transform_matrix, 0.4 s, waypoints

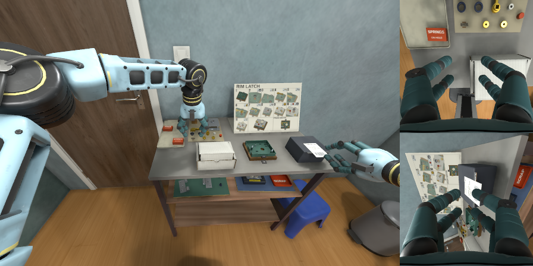R 508 -399 106, 88 15 -45, -44 -8 -89, 17, tips 19 -16 131, 19 16 131, -19 16 131, -19 -16 132. L 556 89 117, 14 2 -99, 14 -99 -1, 45, tips 19 31 131, 19 -31 131, -19 -30 131, -19 30 131. Base. Camera 139 10 429, 79 10 -61, 13 -99 0
right matrix: 0.172 -0.441 0.881 0.508 -0.985 -0.079 0.153 -0.399 0.002 -0.894 -0.448 0.106; gripper: 0.017; thumb: 0.019 -0.016 0.131; index: 0.019 0.016 0.131; middle: -0.019 0.016 0.131; ring: -0.019 -0.016 0.132
left matrix: 0.981 0.136 0.136 0.556 0.134 -0.991 0.025 0.089 0.138 -0.006 -0.990 0.117; gripper: 0.045; thumb: 0.019 0.031 0.131; index: 0.019 -0.031 0.131; middle: -0.019 -0.030 0.131; ring: -0.019 0.030 0.131
base: 0.000 0.000 0.000

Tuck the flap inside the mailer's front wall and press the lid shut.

right index: 0.019 0.017 0.131
left matrix: 0.976 0.169 0.136 0.522 0.167 -0.986 0.022 0.010 0.137 0.001 -0.991 0.112
